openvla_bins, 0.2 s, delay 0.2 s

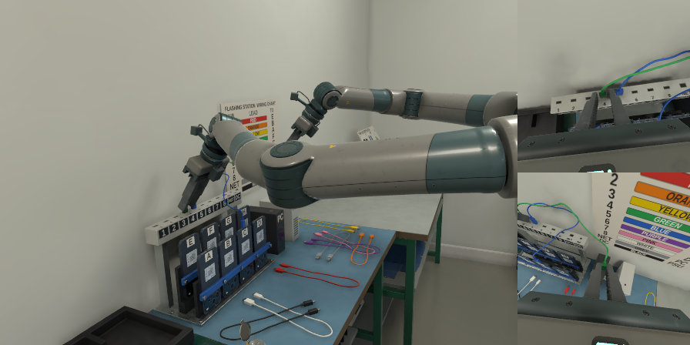R 71 -54 1299, -57 74 36, 31 -21 93, 12. L -202 89 1070, -46 76 45, 49 -20 85, 27. Base. Camera 566, -5 -98 -21

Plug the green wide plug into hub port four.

123 130 121 129 129 129 0 135 109 111 126 129 125 54 128 128 128
